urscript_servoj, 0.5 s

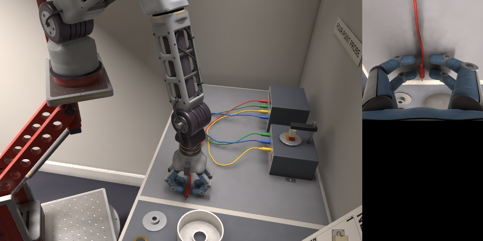R joints 62 55 108 0 17 -31, 419 -460 6, 0 0 -100, 86 -52 0, 25, tips 19 -21 131, 18 20 130, -18 21 131, -18 -20 131. Torso joints 566. Base. Camera 172 -1034 675, 30 77 -56, 94 -35 1
servoj([1.0892, 0.9658, 1.8789, -0.0005, 0.3003, -0.5470])
rq_move(204)
set_thumb([0.019, -0.021, 0.131])
set_index([0.018, 0.020, 0.130])
set_middle([-0.018, 0.021, 0.131])
set_ring([-0.018, -0.020, 0.131])
set_torso([0.566])
set_base([0.000, 0.000, 0.0000])

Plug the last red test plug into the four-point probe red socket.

servoj([1.0892, 0.9890, 1.8688, -0.0012, 0.2865, -0.5426])
rq_move(217)
set_thumb([0.019, -0.017, 0.130])
set_index([0.018, 0.016, 0.130])
set_middle([-0.018, 0.016, 0.130])
set_ring([-0.018, -0.016, 0.130])
set_base([0.000, 0.000, 0.0002])
